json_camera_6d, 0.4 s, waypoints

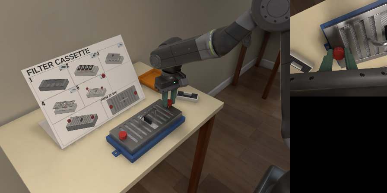R 94 21 915, 1 80 61, -87 30 -39, 25. Base. Camera 1496, 0 -80 -60
{"arm": {"position": [0.094, 0.021, 0.915], "rotation": [0.488, 0.526, -0.697, -0.873, 0.299, -0.385], "gripper": 0.025}, "base": [0.000, 0.000, 0.000]}

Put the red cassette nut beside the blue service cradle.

{"arm": {"position": [0.082, -0.007, 0.906], "rotation": [0.088, 0.604, -0.792, -0.996, 0.052, -0.071], "gripper": 0.015}, "base": [0.000, 0.000, 0.000]}
